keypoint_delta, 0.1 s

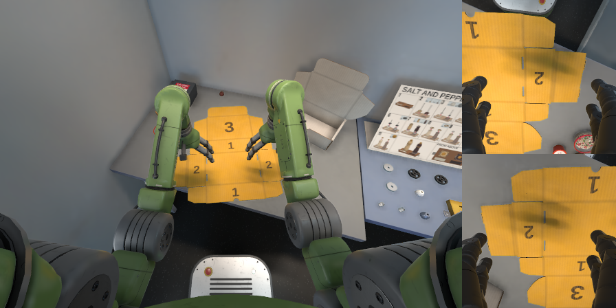R 136 588 392, 0 100 0, -100 0 -9, 126, tips 18 -74 147, 18 74 147, -18 74 147, -18 -74 147. L -143 588 368, 0 100 0, -100 0 -9, 126, tips 18 74 147, 18 -74 147, -18 -74 147, -18 74 147. Base. Head 0 57. Camera 732, 0 84 54, 100 0 0

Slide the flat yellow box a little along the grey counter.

R494522507t500500500r500500500 L510521508 B500500500
